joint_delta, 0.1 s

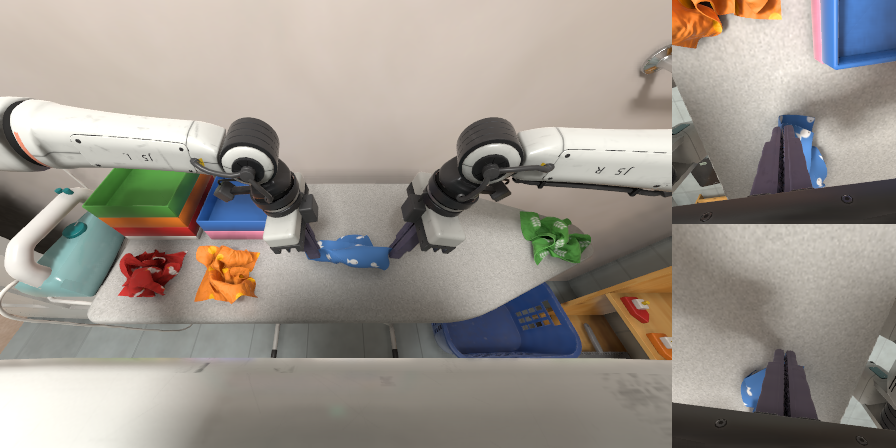R joints 93 49 -100 123 -90 70 -16, 369 -127 921, 0 21 -98, -100 0 0, 3. L joints 94 33 -102 118 -91 68 -5, 369 48 920, 1 -21 -98, 100 1 1, 3. Torso joints 386. Base. Head 0 55. Camera 142 0 1344, 57 0 -82, 0 -100 0

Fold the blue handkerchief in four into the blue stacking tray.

R488509491532474491526503 L490502490531473492533497 B500500500 E500500
